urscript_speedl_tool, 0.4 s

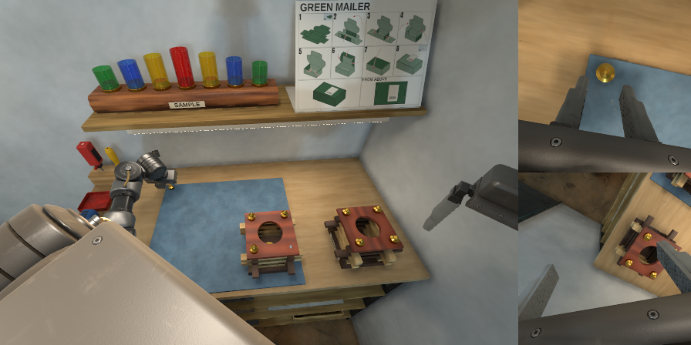R 319 298 137, 0 100 0, -73 0 68, 110. L -399 696 610, -14 90 41, 99 11 10, 36. Base. Head 32 46. Camera 766, 0 72 70, 100 0 0

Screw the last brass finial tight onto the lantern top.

speedl(in_tool([0.000, 0.000, 0.000, 0.00, 0.00, 0.00]), a=5) # right
rq_move(0) # right
speedl(in_tool([0.005, -0.001, 0.019, -0.05, -0.22, 0.00]), a=5) # left
rq_move(173) # left
set_base([0.000, 0.000, 0.000])
set_head([0.00, 0.00])
